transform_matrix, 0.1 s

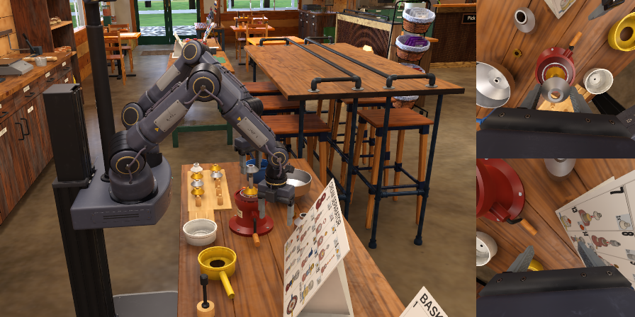R 522 -260 882, 0 0 -100, 80 -60 0, 89. L 468 -54 976, 0 0 -100, -86 -51 0, 57. Base. Camera 272 -1530 1602, 9 93 -37, 99 -11 -2
right matrix: 0.600 0.800 0.005 0.522 0.800 -0.600 0.000 -0.260 0.003 0.004 -1.000 0.882; gripper: 0.089
left matrix: 0.508 -0.861 -0.001 0.468 -0.861 -0.508 0.000 -0.054 0.000 0.001 -1.000 0.976; gripper: 0.057
base: 0.000 0.000 0.000

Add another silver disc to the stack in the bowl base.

left matrix: 0.508 -0.861 -0.001 0.468 -0.861 -0.508 0.000 -0.054 -0.001 0.001 -1.000 0.969; gripper: 0.051
